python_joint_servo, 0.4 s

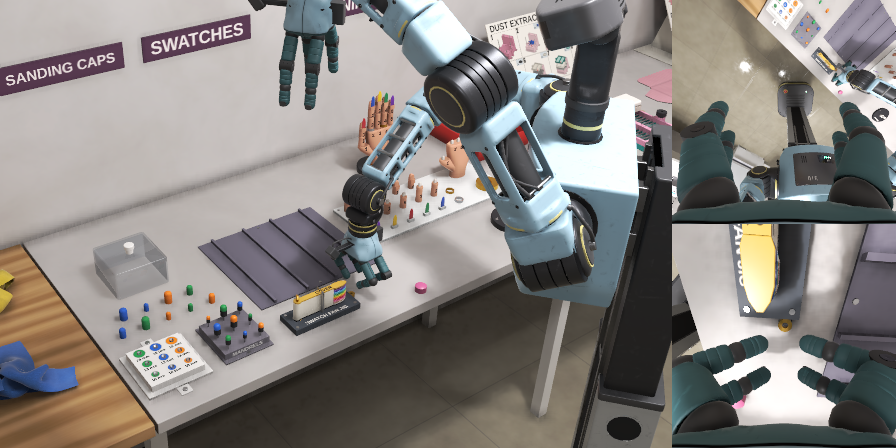R joints 83 42 -120 99 -103 56 -82, 430 -191 20, 0 0 -100, 81 -58 0, 26, tips 19 -21 109, 19 21 109, -19 21 109, -19 -21 109. L joints 154 6 -139 47 -23 115 -64, 454 141 624, 0 0 -100, 0 -100 0, 112, tips 19 66 131, 19 -66 131, -19 -66 131, -19 66 131. Torso joints 771. Base. Camera 129 1310 1168, 19 -81 -55, -97 -25 3
right.servo_j([1.447, 0.727, -2.102, 1.729, -1.792, 0.985, -1.423])
right.gripper.move(0.026)
right.move_thumb(0.019, -0.021, 0.109)
right.move_index(0.019, 0.021, 0.109)
right.move_middle(-0.019, 0.021, 0.109)
right.move_ring(-0.019, -0.021, 0.109)
left.servo_j([2.694, 0.112, -2.424, 0.817, -0.410, 2.008, -1.113])
left.gripper.move(0.112)
left.move_thumb(0.019, 0.066, 0.131)
left.move_index(0.019, -0.066, 0.131)
left.move_middle(-0.019, -0.066, 0.131)
left.move_ring(-0.019, 0.066, 0.131)
torso.move(0.771)
base.move(0.000, 0.000, 0.000)

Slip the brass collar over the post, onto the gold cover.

right.servo_j([1.377, 0.676, -2.108, 1.634, -1.809, 0.932, -1.438])
right.move_ring(-0.019, -0.022, 0.109)
left.servo_j([2.695, 0.112, -2.424, 0.818, -0.409, 2.008, -1.113])
